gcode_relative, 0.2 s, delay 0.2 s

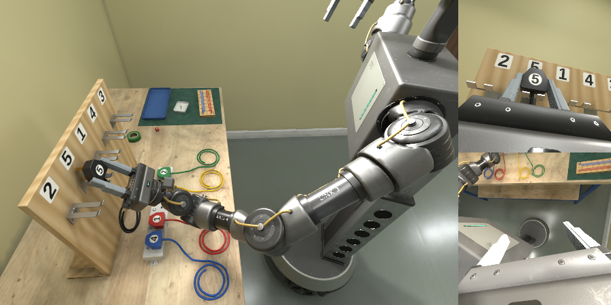R 254 -184 516, 26 35 -90, 63 -77 -12, 110. L 732 488 321, 69 28 67, 37 -93 0, 49. Camera 365 715 739, 18 -66 -72, -95 -30 3

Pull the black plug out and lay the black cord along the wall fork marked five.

T2 G91 G1 X0.0 Y0.0 Z0.0 A0.0 B0.0 C0.0 S35.4
